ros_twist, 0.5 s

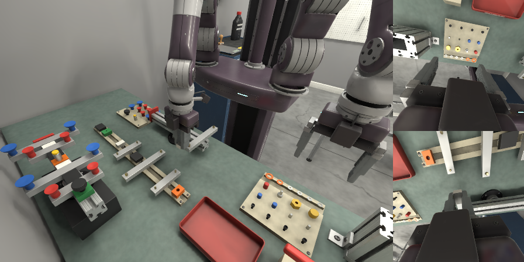R 411 19 121, 1 0 -100, 2 -100 0, 19. L 320 371 218, 0 1 -100, 0 -100 -1, 94. Base. Camera 710 333 501, -60 -51 -61, -66 75 3

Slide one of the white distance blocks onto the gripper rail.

right_twist: {linear: {x: -0.182, y: 0.077, z: -0.043}, angular: {x: 0.00, y: 0.00, z: 0.00}}
right_gripper: {position: 0.000}
left_twist: {linear: {x: 0.000, y: 0.000, z: 0.000}, angular: {x: 0.00, y: 0.00, z: 0.00}}
left_gripper: {position: 0.094}
cmd_vel: {linear: {x: 0.000, y: 0.000}, angular: {z: 0.000}}
